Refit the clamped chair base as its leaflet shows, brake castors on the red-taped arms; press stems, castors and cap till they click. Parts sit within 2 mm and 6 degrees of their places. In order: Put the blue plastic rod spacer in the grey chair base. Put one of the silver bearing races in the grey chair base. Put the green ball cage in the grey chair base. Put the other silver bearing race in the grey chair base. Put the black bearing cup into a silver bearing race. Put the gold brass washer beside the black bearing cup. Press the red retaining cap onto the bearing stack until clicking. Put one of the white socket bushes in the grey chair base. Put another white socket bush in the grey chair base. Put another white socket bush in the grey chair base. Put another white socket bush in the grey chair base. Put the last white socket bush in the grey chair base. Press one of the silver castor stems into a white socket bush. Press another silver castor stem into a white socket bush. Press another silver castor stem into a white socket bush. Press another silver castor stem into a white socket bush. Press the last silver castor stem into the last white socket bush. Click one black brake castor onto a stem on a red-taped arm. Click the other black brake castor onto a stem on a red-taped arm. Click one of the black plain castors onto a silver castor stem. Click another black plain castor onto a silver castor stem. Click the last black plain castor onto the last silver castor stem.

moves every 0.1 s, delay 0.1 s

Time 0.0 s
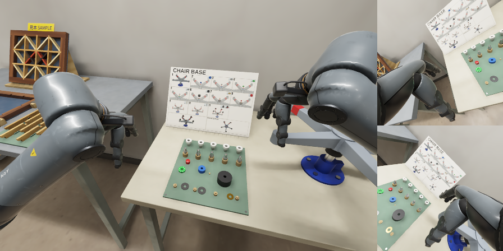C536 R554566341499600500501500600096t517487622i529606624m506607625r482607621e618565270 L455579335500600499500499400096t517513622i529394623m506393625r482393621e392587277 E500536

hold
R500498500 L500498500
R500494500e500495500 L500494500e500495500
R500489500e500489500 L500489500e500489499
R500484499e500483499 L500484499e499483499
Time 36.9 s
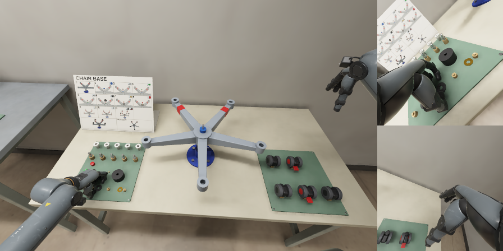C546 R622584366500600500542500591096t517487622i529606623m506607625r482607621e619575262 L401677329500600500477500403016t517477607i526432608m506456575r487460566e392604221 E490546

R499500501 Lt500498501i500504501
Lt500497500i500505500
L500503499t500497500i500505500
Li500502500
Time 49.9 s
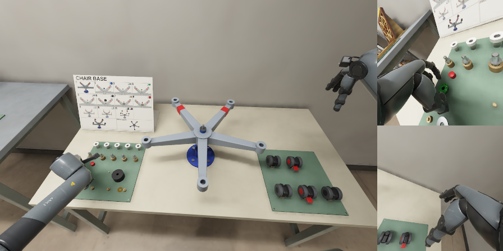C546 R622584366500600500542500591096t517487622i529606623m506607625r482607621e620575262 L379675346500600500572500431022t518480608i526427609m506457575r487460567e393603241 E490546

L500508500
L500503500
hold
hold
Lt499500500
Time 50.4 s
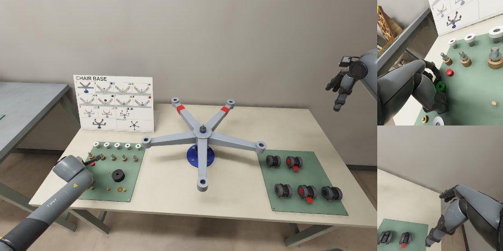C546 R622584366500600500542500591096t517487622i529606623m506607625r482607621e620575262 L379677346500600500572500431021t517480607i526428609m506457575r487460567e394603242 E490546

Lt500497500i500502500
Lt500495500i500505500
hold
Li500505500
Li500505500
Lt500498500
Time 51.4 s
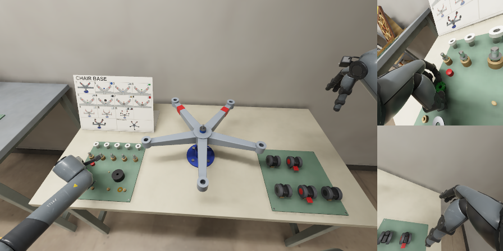C546 R622584366500600500542500591096t517487622i529606623m506607625r482607621e620575262 L379677346500600500572500431013t517476607i526436609m506457575r487460566e394603242 E490546

hold
Lt501496499i500504499m500500497r500500497
L500499500t501496499i500505499m500500497r500500497
L499493500m500500497
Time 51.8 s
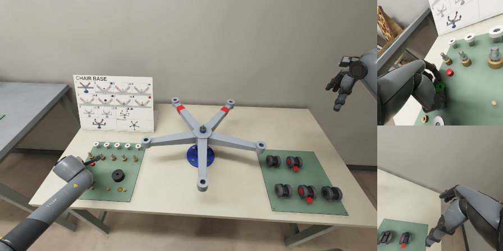C546 R622584366500600500542500591096t517487622i529606623m506607625r482607621e620575262 L379677346500600500572500431011t517473607i526436609m506456571r487460563e394603242 E490546

L499487500m500500497r500500497
L500481500500501499500m500500497
L502476500500502499500e489490496
L505466501500503500500m500500497r500499497e487486496
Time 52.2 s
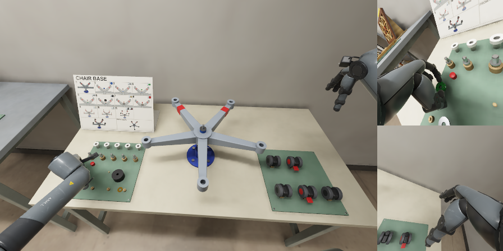C546 R622584366500600500542500591096t517487622i529606623m506607625r482607621e620575262 L380669346500600500571500430010t517473608i525437609m506456567r487460560e390601240 E490546

L509458502500505500500
L515453503500506500500
L522453504499506500500m500499498r500499499
L529456505499506500500
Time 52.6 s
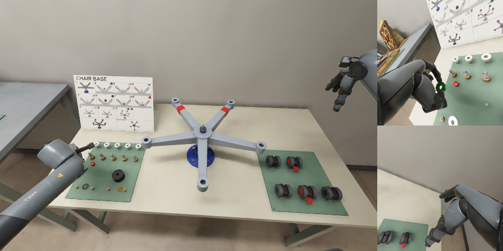C546 R622584366500600500542500591096t517487622i529606623m506607625r482607621e620575262 L386650347500600500565500424010t517473608i525437609m506456565r487459557e386595239 E490546

L535461507500506500500
L539466508500506500500e500495515
L543471508499507500500
L546474509499509500500
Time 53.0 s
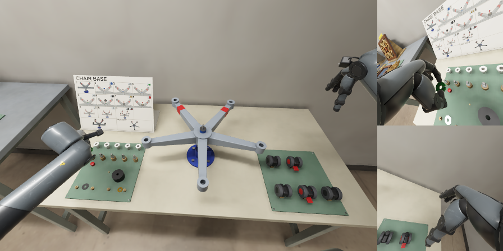C546 R622584366500600500542500591096t517487622i529606623m506607625r482607621e620575262 L403634350499600500557500418011t517473608i525437609m506455564r487458557e386593245 E490546

L549478509500510499500
L550482509500510499500
L551485509500510500500e512501525
L552487510500509500500
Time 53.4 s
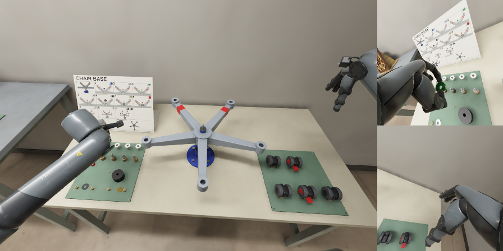C546 R622584366500600500542500591096t517487622i529606623m506607625r482607621e620575262 L425626354500600500544500410011t517473608i525437609m506455564r487458557e391594255 E490546

L551489510500508500500
L552492510500507500500
L552493509500507499500
L552493509500507499500e524499527
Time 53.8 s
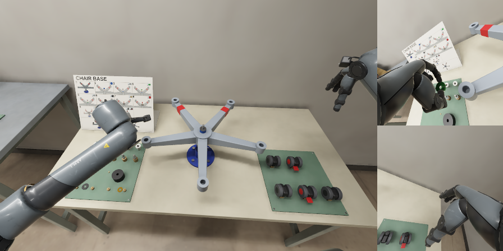C546 R622584366500600500542500591096t517487622i529606623m506607625r482607621e620575262 L447622359500600500534500406011t517473608i525437609m506455564r487458557e400596266 E490546

L552494510500508500500e525497527
L552495510500508500500e527497526
L552495509500509500500e528496524
L552494509501510500500e529494522
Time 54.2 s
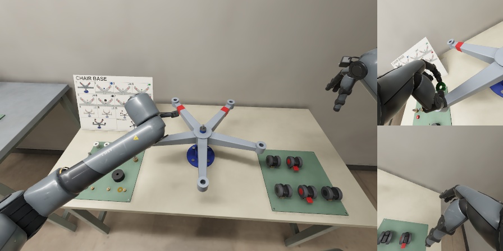C546 R622584366500600500542500591096t517487622i529606623m506607625r482607621e620575262 L470620363500600499522499402011t517473608i525437609m506455564r487458557e412594278 E490546

L552494509501511499500e530493521
L552495510500510499500e532492521
L552496510500507500500e535491520
L551497509501504500500e537490517
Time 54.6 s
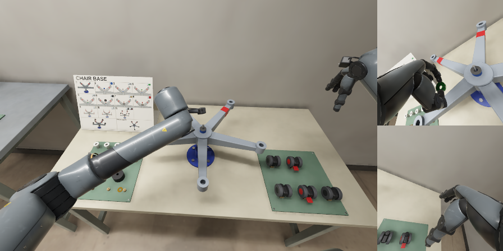C546 R622584366500600500542500591096t517487622i529606623m506607625r482607621e620575262 L493618367499600499508499400011t517473608i525437609m506455564r487458557e427590287 E490546

L548497508501502499500e537489514
L538499506
L528501505
L515505503
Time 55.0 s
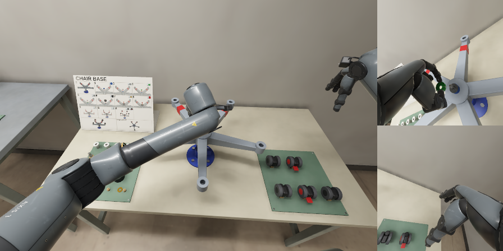C546 R622584366500600500542500591096t517487622i529606623m506607625r482607621e619575262 L510618370500600499507499400011t517473608i525437609m506455564r487458557e440587292 E490546

L506506501
L500505500
L499502500500501500500
hold
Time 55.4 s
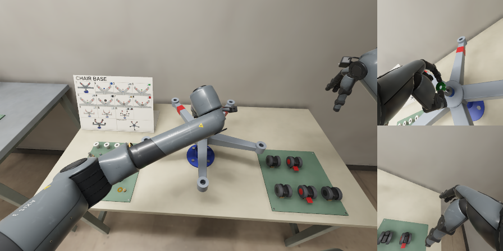C546 R622584366500600500542500591096t517487622i529606623m506607625r482607621e620575262 L512620371500600500506500400011t517473608i525437609m506455564r487458557e442587292 E490546

L500499500
hold
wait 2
L500502500494500498500
L501505501489500496500
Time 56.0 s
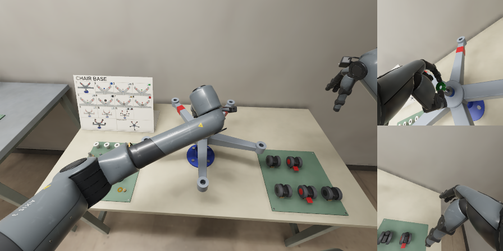C546 R622584366500600500542500591096t517487622i529606623m506607625r482607621e620575262 L512620371500600499506499400011t517473608i525437609m506455564r487458557e442586292 E490546

L501507501491500497500
R501500499 L501508500
R500500499 L500509500
L499511499
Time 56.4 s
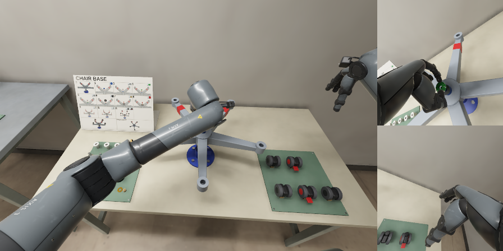C546 R622584366500600500542500591096t517487622i529606623m506607625r482607621e619575261 L513623371504599488506488401011t517473608i525437609m506455564r487458557e444586292 E490546

L500512499
L500511500
L500506500
L500502500
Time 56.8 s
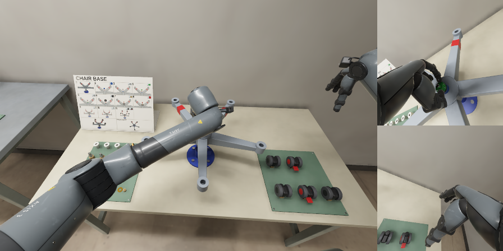C546 R622584366500600500542500591096t517487622i529606623m506607625r482607621e620575261 L513628371504599488506488401010t517473608i525437609m506455564r487458557e445588291 E490546

hold
hold
hold
hold
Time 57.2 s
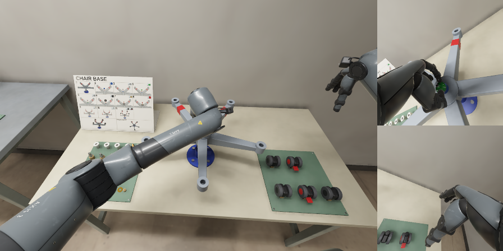C546 R622584366500600500542500591096t517487622i529606623m506607625r482607621e620575262 L513628371504599488506488401010t517473608i525437609m506455564r487458557e445588291 E490546

L500501500
hold
hold
Lt501499499i500502499
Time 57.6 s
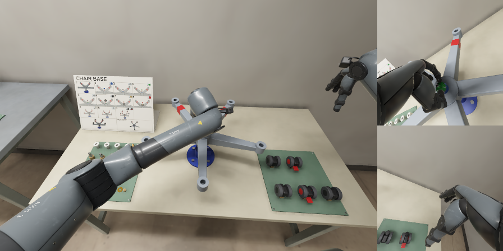C546 R622584366500600500542500591096t517487622i529606623m506607625r482607621e620575262 L513628371504599488506488401010t517473608i525437609m506455564r487458557e445588291 E490546

Lt499500500i500501500
Lt500501500i500499500
Lt500502500i500498500
Lt500503500i500497500
Lt500504501i500496500
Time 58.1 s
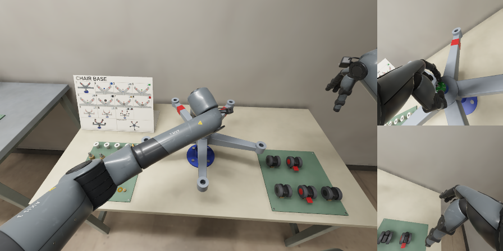C546 R622584366500600500542500591096t517487622i529606623m506607625r482607621e619575261 L513628371504599488506488401013t517475607i526435609m506455564r487458557e445588291 E490546

Lt500507500i501492500m500501504r500501504
Lt500505500m500501507r500501505
Lm500501509r500500506
Lm500500506r500501506
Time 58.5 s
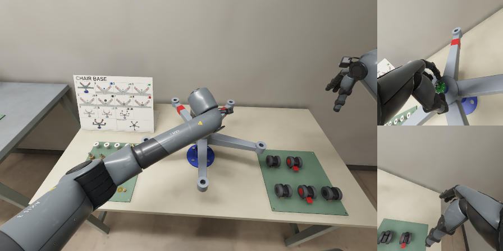C546 R622584366500600500542500591096t517487622i529606623m506607625r482607621e620575262 L513628371504599488506488401022t517481608i526427609m506457570r487459561e445588291 E490546

Lm500500504
Lm500500502r500501503
Lm500500502
Lr500500501
L500495500
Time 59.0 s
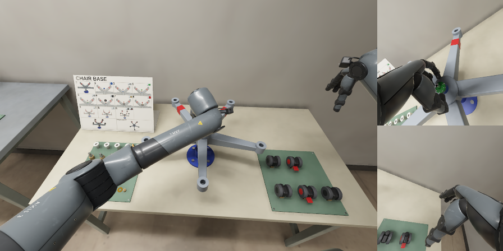C546 R622584366500600500542500591096t517487622i529606623m506607625r482607621e620575261 L513628371504599488506488401023t517481608i526427609m506457574r487460566e445588291 E490546

L500488500
L500482500
L500479499
L495482499
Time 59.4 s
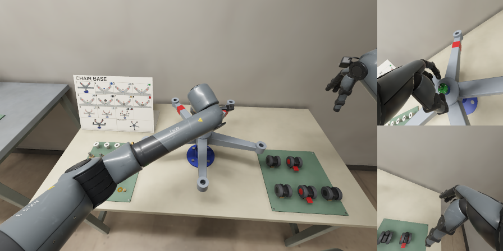C546 R622584366500600500542500591096t517487622i529606623m506607625r482607621e619575261 L513622371504599488506488401023t517481608i526427609m506457575r487460567e444586292 E490546

L488489498
L477495497e476499500
R499499500 L465499496e466501497
L456501495501499500500e462507491
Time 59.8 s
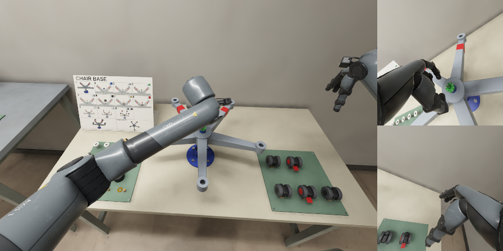C546 R622584366500600500542500591096t517487622i529606623m506607625r482607621e619575262 L505618370504599489506489401023t517481608i526427609m506457575r487460567e435586292 E490546

L450502493e460510485
L447504492501500501500e459510482
L447504493501500501500e461508480
L447505493e463506478
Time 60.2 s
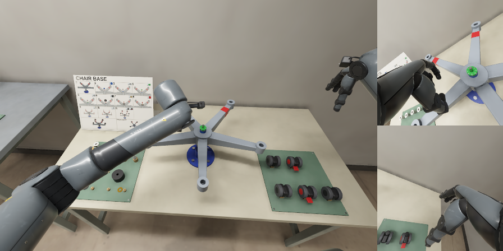C546 R622584366500600500542500591096t517487622i529606623m506607625r482607621e620575262 L484619367503600491506491401023t517481608i526427609m506457575r487460567e417590284 E490546

L448505492e464504476
L449506490500500500500e466503474
L448505488501499501500e467502471
L448505486e468500469
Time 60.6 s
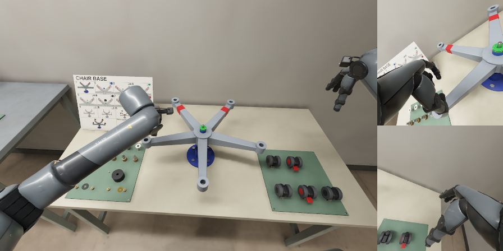C546 R622584366500600500542500591096t517487622i529606623m506607625r482607621e620575262 L461622363503600492507492401023t517481608i526427609m506457575r487460567e402592272 E490546

L448506485e469498467
L449506483501500500500e470496465
L450505482
L450505480501499501500
